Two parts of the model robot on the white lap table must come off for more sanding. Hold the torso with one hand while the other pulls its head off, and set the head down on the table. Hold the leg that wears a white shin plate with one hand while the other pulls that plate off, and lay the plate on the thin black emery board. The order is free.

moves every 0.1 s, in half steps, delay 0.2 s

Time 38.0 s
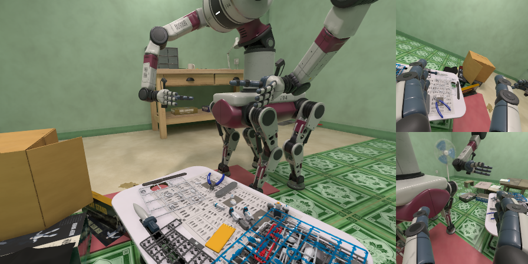C514 R481516489588507453453495412126t500425645i523574647m500574647r477574647e448437535 L541505415408507462462468587126t500576645i523426647m500426647r477426647e600443383

hold
R501506501e492512523 L501506501e472510492
R504518501501500499500e482532553 L503516503501500499500e425530483
R501524501e478542565 L500522500e397544480
R496512499e482530558 L497514497e397542489
R494498497499500501500e491512538 L496502496499500501500e428524497
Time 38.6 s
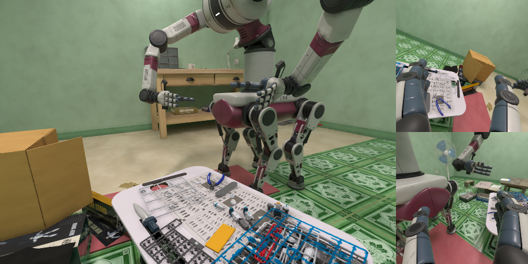C514 R482519489588507453453496412126t500425645i523574647m500574647r477574647e447440541 L541508415408508463462467587126t500576645i523426647m500426647r477426647e593446381

R497496500 Le466510500
L499500499499498501500
hold
hold
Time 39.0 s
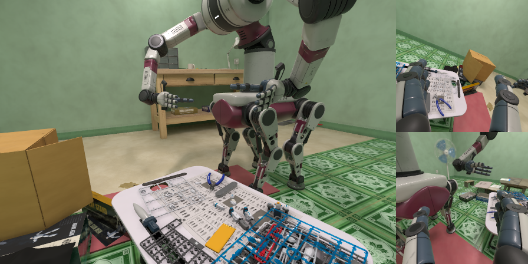C514 R481519489588507453453495412126t500425645i523574647m500574647r477574647e444444549 L541509415407507463463468587126t500576645i523426647m500426647r477426647e578451379

Li500498499r500498499
Li500491496r500491496
Li500483491r500483491
Li500481489r500481489
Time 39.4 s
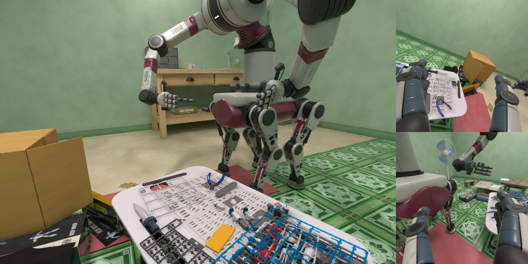C514 R481519489588507453453495412126t500425645i523574647m500574647r477574647e444444549 L540509415408507462462468587126t500576645i523425646m500426647r477425646e578451380

Li500481487r500481487
Li500486490r500486490
Li500492494r500492494
hold
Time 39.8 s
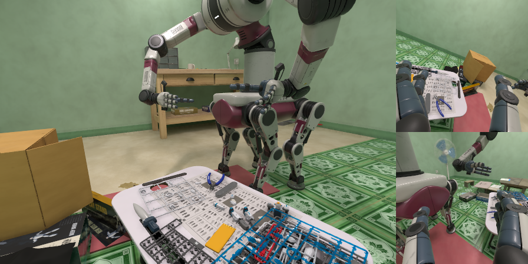C514 R481519489588507453453495412126t500425645i523574647m500574647r477574647e444444549 L541509415408507462462468587126t500576645i523403633m500426647r477403633e578451380

hold
Ri500502499r500502499
Ri500510496r500510496
Ri500517491r500517491
Ri500515492r500515492
Ri500516490r500516490
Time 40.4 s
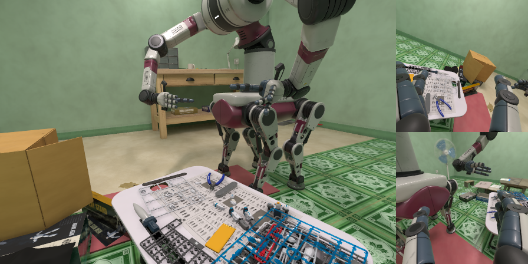C514 R481519489588507453453495412126t500425645i523577646m500574647r477577646e444444549 L541509415408507462462468587126t500576645i523397629m500426647r477397629e578451380

Ri500515489r500515489
Ri500510492r500510492
hold
hold
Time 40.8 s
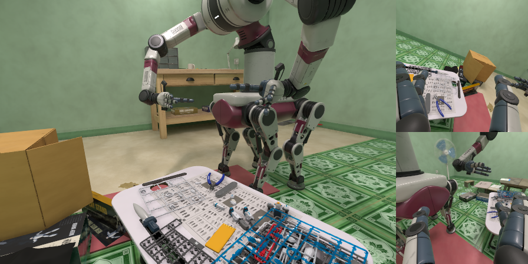C514 R481519489588507453453495412126t500424645i523598633m500574647r477598633e444444549 L541509415408507462462468587126t500576645i523397629m500426647r477397629e578451380

Rt500509500m500492500 L503510491500496497500t500492500m500509500e516496501
Rt500512500m500488500 L505522480501490493500t500488500m500512500e528496502
Rt500511500m500489500 L512540464501484487500t500489500m500511500e540496505
Rt500509499m500490499 L515556450503478483500t500491499m500511499e547496507
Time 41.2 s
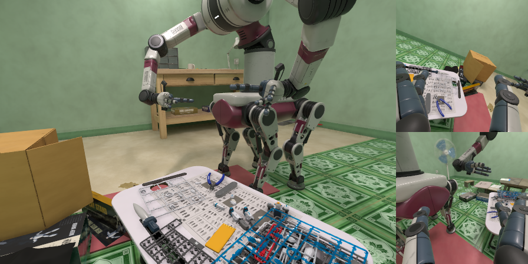C514 R481520489588507453453495412126t500427645i523601631m500571647r477601631e444444549 L541509414408507461461468586126t500574645i523397629m500429647r477397629e579451380

Rt500507499m500489499 L518564439503474480500t500493500m500511500e544498509
Rt500506500m500489500 L520570433501470479500t500494500m500511500e524504510
R499500499t500506500m500488500 L519572432501470476500t500494500m500512500e504510507
Rt500507500m500487495 L518572433503470477500t500493499m500512500e494512506
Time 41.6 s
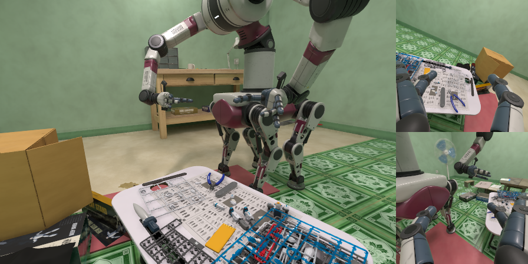C514 R482519489588507453453495412099t500439645i523601631m500556647r477601631e444444549 L544520404416517448446472579099t500561645i523397629m500445647r477397629e588451381

Rt500508500m500488491 L518572433503468477500t500492499m500510500
R500498500499500501500t500509500m500487485 L519574432504468476500t500491500m500505500
Rt500509498m500489489 L518574433504468476500t500491500m500503500
Rt500509495m500490493 L516572432503470477500t500491500m500502500
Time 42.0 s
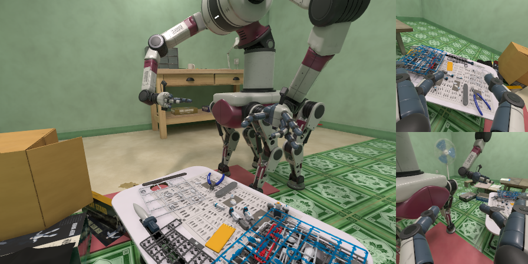C514 R481519489588507453453495412075t500446645i523601631m500539642r477601631e444444549 L548536389433529432426481565078t500553645i523397629m500458647r477397629e588454383

Rt500510491m500490498 L516568438503472477500t500499500
Rt500510489m500487500 L515562442503472480500t500496500i500501501m500513498r500501501
Rt500512488m500490500 L511548457503478483500t500498500i500500499m500501500r500500499
Rt500510492m500495500 L505530472503486489500t500496500
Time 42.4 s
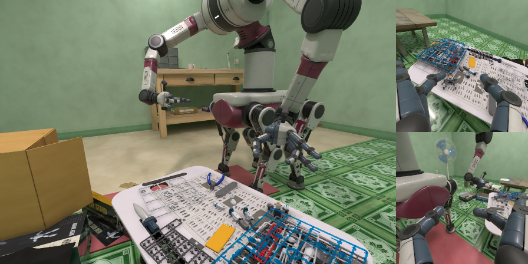C514 R481519489588507453453494412050t500458641i523601631m500526631r477601631e444444549 L552552374454539420412493547067t500545645i523397629m500461647r477397629e584458385

Rt500508495m500497499 L501514487t500496500m500494501
Rt500506499 L499504496500498497500i500498498r500498498
Rt500505500m500499500 Li500498498r500498498
Rt500507500
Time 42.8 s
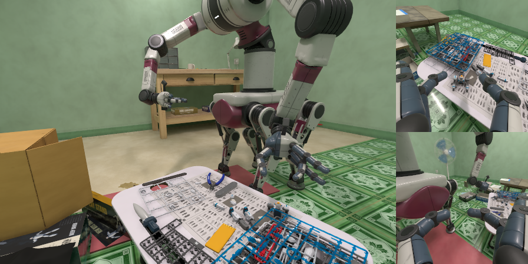C514 R481519489588507453453494412028t500471629i523601631m500517631r477601631e444444549 L554559367467543416407500537062t500542645i523401632m500463647r477401632e581460387

Rt500506500
Rt500505500 Li500498498r500498498
Rt500505500
Rt500500499m500498499 L500506497
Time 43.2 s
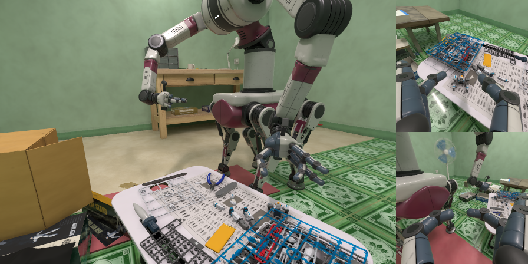C514 R481519489588507453453494412021t500477629i523601631m500516631r477601631e444444549 L554559367467543416407501537061t500541645i523402633m500462647r477402633e581460387

Rt500503498i500500499m500494497r500500499 L497518492i500497498r500497498
Rt500501500i500502498m500499500r500502498 L493534485
Rt500503499i500501499m500496498r500501499 L488552475i500496497r500496497
Rt500502501m500503502 L487560470i500496496r500496496
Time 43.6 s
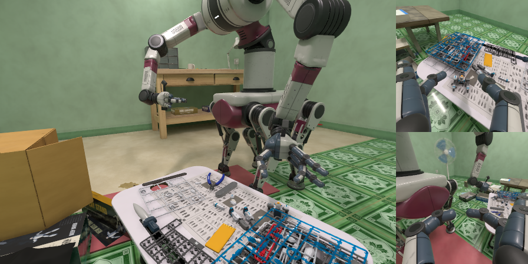C514 R481519489588507453453494412016t500480628i523600631m500514630r477600631e444444549 L554561366467543416407501537061t500541645i523403634m500462647r477403634e581462388

Ri500504496m500503501r500504496 L487558473
L491548480501500499500i500496497r500496497
L497536489i500496496r500496496
L500522494
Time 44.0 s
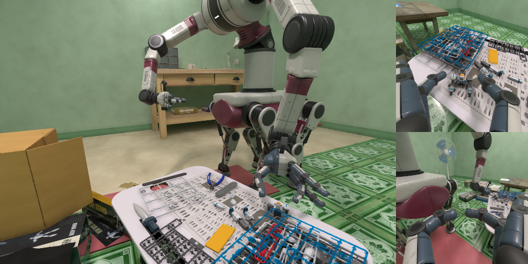C514 R481519489588507453453494412014t500483629i523599632m500514630r477599632e444444549 L551572360467542416407501537061t500541645i523401632m500462647r477401632e576470395

L499510499i500499499r500499499
hold
hold
hold
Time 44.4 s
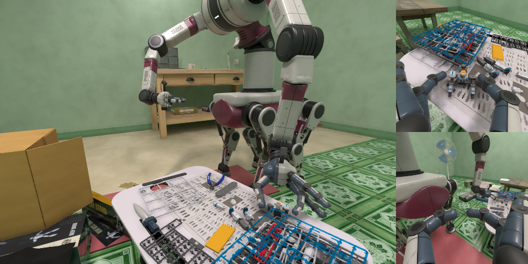C514 R481519489588507453453494412015t500483629i523599632m500515630r477599632e444444549 L551578359467543416407501537061t500541645i523398629m500462647r477398629e574474400

Lt500495500m500505500
hold
Lt500495500m500505500
Lt500495500m500505500
Lt500495500m500505500
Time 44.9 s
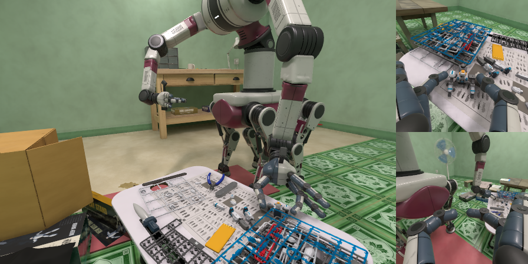C514 R481519489588507453453494412015t500483629i523599632m500515630r477599632e444444549 L551578359467543416407501537054t500537645i523398629m500465647r477398629e574474400

Lt500495500m500506500
Lt500496499i500501501m500507499r500501501
Lt500492498i500506505m500514497r500506505
Lt500488497m500520494
Li500506505r500506505
Lt500486497i500506505m500520495r500506505
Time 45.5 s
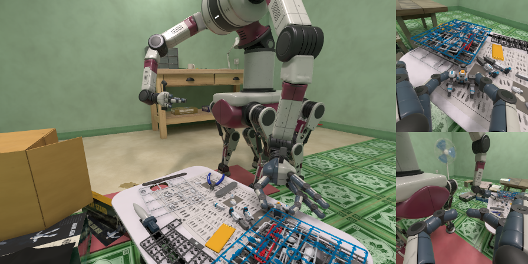C514 R481519489588507453453494412015t500483629i523599632m500515630r477599632e444444549 L550578359467543416407501537047t500534645i523401632m500469647r477401632e574474400

Li500507505r500507505
Li500507505
Li500506504r500506504
Li500506504r500507504
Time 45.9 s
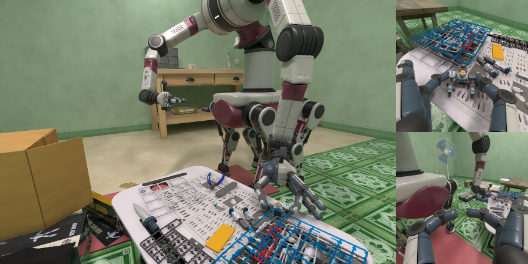C514 R481519489588507453453494412015t500483629i523599632m500515630r477599632e444444549 L551578359467543416407501537047t500534645i523408638m500469647r477407637e574474400

R500502497501502501500 L500494500
R501504487504504501500 L503482503r500507504
R502506472507508504500 L497466509500504500500r500507504
R504512453513514507500 L485450519499508499500
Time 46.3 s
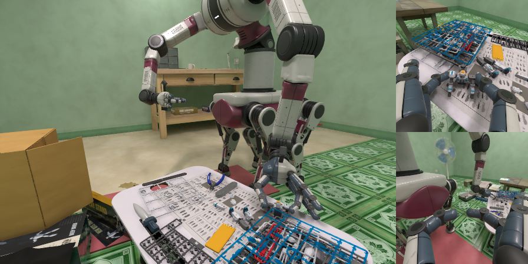C514 R481520488587508452452495412015t500483629i523599632m500515630r477599632e444444549 L551577359468543416407501537047t500534645i523415642m500469647r477414641e574473399

R505516438517520511500 L468440530497514497500
R508518429519522513500 L450440540494520494500
R508518424520524514500 L438446549493526493500
R508520421521526512500 L433458557491530492500e489484486
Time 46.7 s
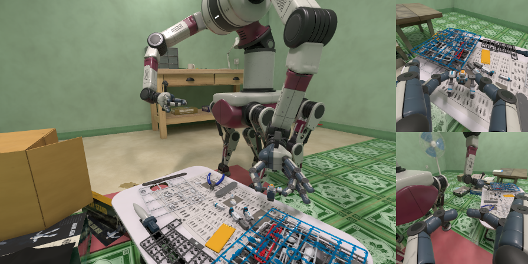C514 R482523477581518444443500418015t500483629i523599632m500516630r477599632e444443547 L546566364462543418410504543046t500533645i523415643m500469647r477419644e576466391

R508520421521526512500 L429468564491532492500e483494495
R508518421520524514500 L427476566491532492500e476500499
R506518422521524515500 L427478566491532492500e472502500
R508518421521526515500 L426478567493532490500e469500500
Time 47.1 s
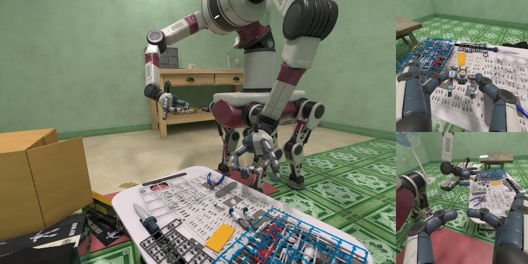C514 R484527460568533435429506430015t500483629i523599632m500516630r477599632e444440541 L531557377449542425422512561046t500533645i523415643m500469647r477419644e573462387

R508520421520526514500 L426478567493532490500e469500500
R508520421521524512500 L427478566491530492500
R508520421521524512500 L429480567493530490500
R508518418520526514500 L427478566494532492500
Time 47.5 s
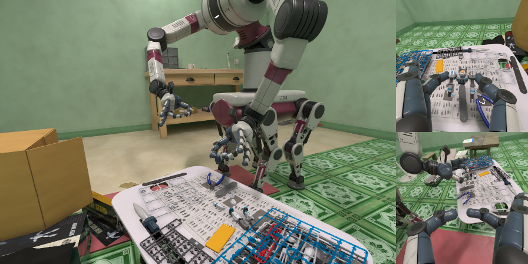C514 R485532443552549430417509444015t500483629i523599632m500516630r477599632e447440533 L515553391436542436439522576046t500533645i523415643m500469647r477419644e567461387

R509520422520524514500 L430480563494532492500
R508518429519522513500 L434480559493528493500
R506514442514518511500 L445484550493524493500
R505510458511514508500 L459488536497516494500
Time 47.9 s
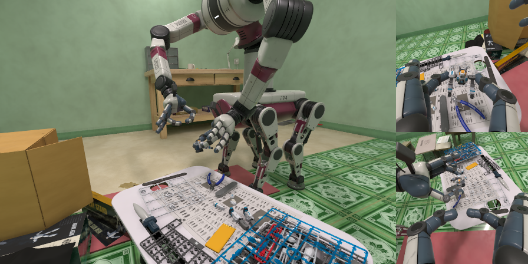C514 R486536426536564432409508460015t500483629i523599632m500516630r477599632e453440520 L500548405426544449458529586046t500533645i523415643m500469647r477419644e558461387

R503506475506508506500 L478494520499510496500
R500502489503504503500 L490496510
L497500503500502500500
hold
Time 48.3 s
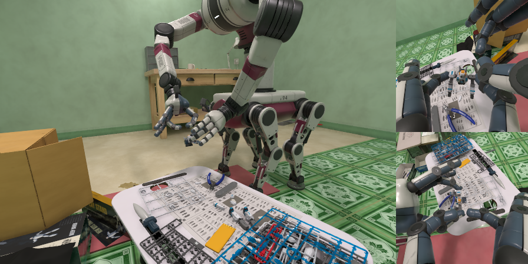C514 R487538419527570433405506469015t500483629i523599632m500516630r477599632e460440511 L493546412423546456469533589046t500533645i523415643m500469647r477419644e552460387

L501500499
hold
hold
hold
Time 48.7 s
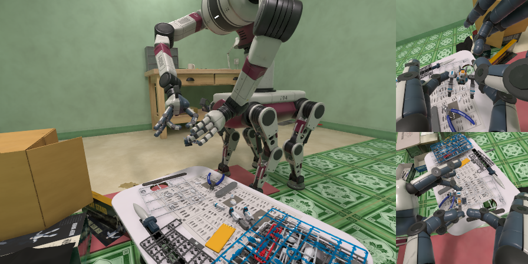C514 R486538418526570434405506469015t500483629i523599632m500516630r477599632e460440511 L493546412422545457469533589046t500533645i523415643m500469647r477419644e552460387

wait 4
Re499510510
Re499510510
Re497512511
Re497512511
Re497514511
Re497514514
Re497516514
Re497516514
Re497518517
Re496520518
Re496520518
Re496524521
R501500499e496526524
Re495530528
Re495538534
R503502497
R510506498504494501500
R515508493509490503500
R515512484509490506500
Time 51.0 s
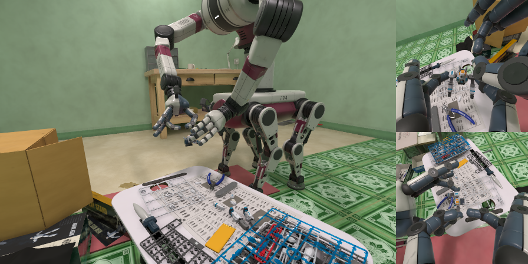C514 R486538418524570433404505471015t500483629i523599632m500516630r477599632e460443513 L493546412422546457469533589046t500533645i523415643m500469647r477419644e552460387

R514516480509490508500
R514522480510492507500
R511520480507494507500
R507518484
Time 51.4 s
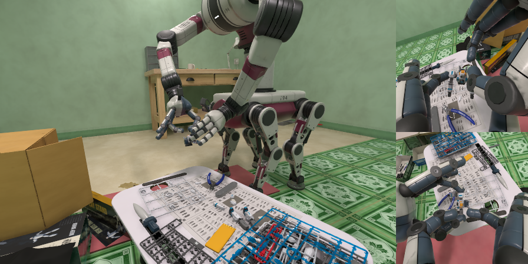C514 R489541415526575439407504464015t500483629i523599632m500516630r477599632e464448512 L493546412422545457469533589046t500533645i523415643m500469647r477419644e552460387

R504512490
R501506496
hold
hold
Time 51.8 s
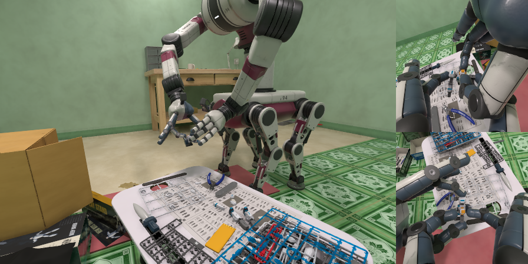C514 R491545412526578443408502462015t500483629i523599632m500516630r477599632e470452509 L493546412422545457469533589046t500533645i523415643m500469647r477419644e552460387

Rt500504500i500503497m500496500r500503497
Rt500505500m500495500
Rt500505500m500495500
Rt500504500m500495500
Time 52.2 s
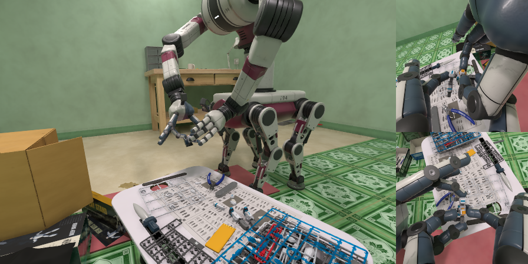C514 R491545412526578442408502462013t500484629i523599632m500515630r477599632e471452509 L493546412422545457469533589046t500533645i523415643m500469647r477419644e552460387

Rt500499500m500499500
Rt500501498i500503497m500495497r500503497
Rt500504496i500499500m500491494r500499500
Rt500506496i500496503m500490494r500497503
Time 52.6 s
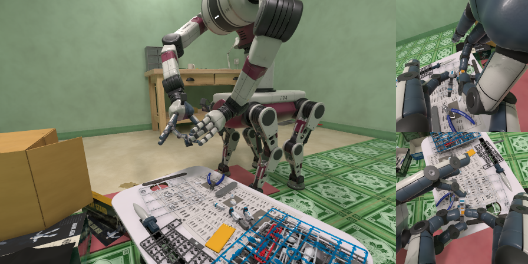C514 R491545412526578442408502462007t500487629i523598633m500512631r477598633e470452509 L493546412422545457469533589046t500533645i523415643m500469647r477419644e552460387

Ri500495503r500496503
Rt500504498i500497502m500493496r500496503
Rt500503499i500499501m500495498r500496503
hold
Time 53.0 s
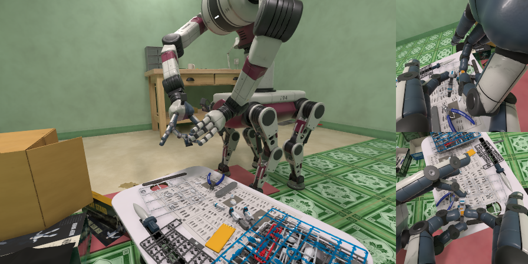C514 R491545412526578442408502462006t500487628i523591638m500511630r477594637e470452509 L493546412422545457469533589046t500533645i523415643m500469647r477419644e552460387

Ri500503498r500499501
hold
R499496501
R497492503
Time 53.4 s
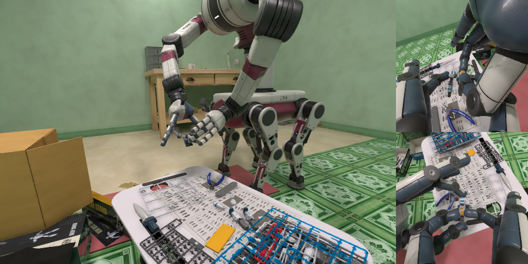C514 R491545412526578442408502462006t500487629i523590640m500511630r477590639e470452509 L493546412422545457469533589046t500533645i523415643m500469647r477419644e552460387

R497484506
R496478510
R494476511
R494480511
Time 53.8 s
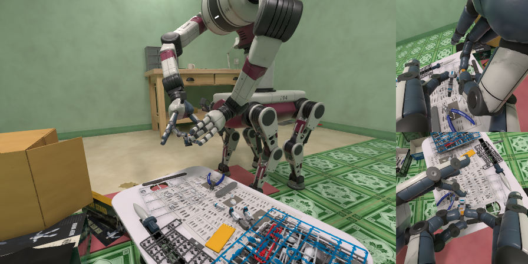C514 R490543413525578442408502462006t500487629i523591639m500511630r477590640e468450509 L493546412422545457469533589047t500533645i523415643m500469647r477419644e552460387

R496486507
hold
hold
R501500501501500499500
